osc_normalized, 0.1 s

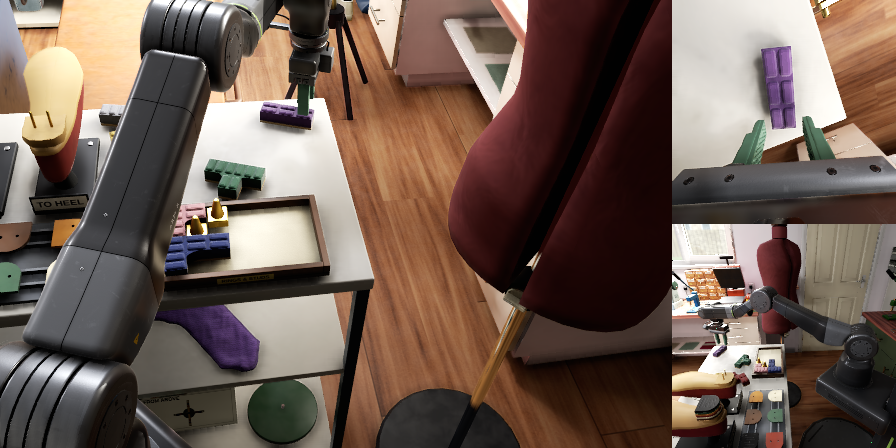R 769 291 56, 0 0 -100, 88 48 0, 43. Base. Camera -17 -338 798, 57 38 -73, 62 -78 7

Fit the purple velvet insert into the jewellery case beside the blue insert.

[0.000, 0.002, -0.037, 0.000, 0.000, 0.000, 0.22, 0.000, 0.000, 0.000]
